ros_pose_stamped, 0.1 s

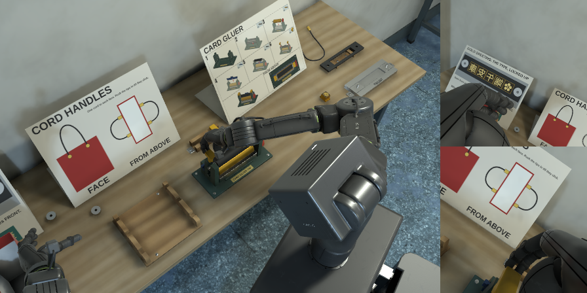R 484 -283 159, 5 16 -99, 95 -31 0, 30, tips 13 17 104, 20 60 105, 5 60 105, -8 35 47, -18 34 43. L 528 212 449, 24 -79 -57, -91 -39 16, 81, tips 13 10 103, 18 -89 104, 3 -89 105, -11 -90 102, -24 -88 86. Base. Camera 51 346 1303, 31 -48 -82, -84 -54 0
right_pose: {position: {x: 0.4838, y: -0.2833, z: 0.1588}, orientation: {x: -0.806, y: -0.585, z: -0.069, w: 0.052}}
right_gripper: {position: 0.0303}
right_thumb: {thumb_x: 0.0131, thumb_y: 0.0175, thumb_z: 0.1044}
right_index: {index_x: 0.0201, index_y: 0.0604, index_z: 0.1051}
right_middle: {middle_x: 0.0047, middle_y: 0.0604, middle_z: 0.1052}
right_ring: {ring_x: -0.0083, ring_y: 0.0355, ring_z: 0.0472}
right_little: {little_x: -0.0183, little_y: 0.0345, little_z: 0.0430}
left_pose: {position: {x: 0.5285, y: 0.2124, z: 0.4493}, orientation: {x: 0.760, y: -0.456, z: 0.342, w: 0.312}}
left_gripper: {position: 0.0806}
left_thumb: {thumb_x: 0.0126, thumb_y: 0.0103, thumb_z: 0.1033}
left_index: {index_x: 0.0178, index_y: -0.0890, index_z: 0.1043}
left_middle: {middle_x: 0.0034, middle_y: -0.0895, middle_z: 0.1053}
left_ring: {ring_x: -0.0106, ring_y: -0.0901, ring_z: 0.1021}
left_little: {little_x: -0.0236, little_y: -0.0879, little_z: 0.0857}
base: {forward: 0.0000, left: 0.0000, turn_left: 0.000}

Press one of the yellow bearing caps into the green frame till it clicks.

right_pose: {position: {x: 0.4831, y: -0.2831, z: 0.1585}, orientation: {x: -0.806, y: -0.586, z: -0.068, w: 0.053}}
right_gripper: {position: 0.0158}
right_thumb: {thumb_x: 0.0155, thumb_y: 0.0429, thumb_z: 0.0966}
right_index: {index_x: 0.0188, index_y: 0.0471, index_z: 0.1019}
right_middle: {middle_x: 0.0044, middle_y: 0.0473, middle_z: 0.1008}
right_ring: {ring_x: -0.0084, ring_y: 0.0356, ring_z: 0.0470}
right_little: {little_x: -0.0181, little_y: 0.0345, little_z: 0.0431}
left_pose: {position: {x: 0.5283, y: 0.2124, z: 0.4494}, orientation: {x: 0.760, y: -0.456, z: 0.342, w: 0.312}}
base: {forward: 0.0000, left: 0.0001, turn_left: 0.000}
